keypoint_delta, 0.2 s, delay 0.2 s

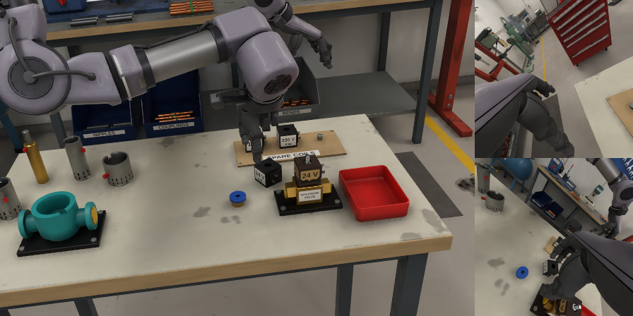R -6 455 750, 1 100 -1, -17 1 99, 54, tips 15 12 125, 24 81 125, 5 81 125, -11 40 65, -27 38 59. L 138 455 1118, 0 100 0, -95 0 -30, 96, tips 15 12 123, 26 -105 124, 5 -106 125, -16 -106 122, -40 -102 103. Camera 589, -4 54 84, 100 8 0

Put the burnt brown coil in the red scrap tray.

R590508496496500495500500505t500500500i500500500m500500500r500500500l500500500 L500500500500500501500500501
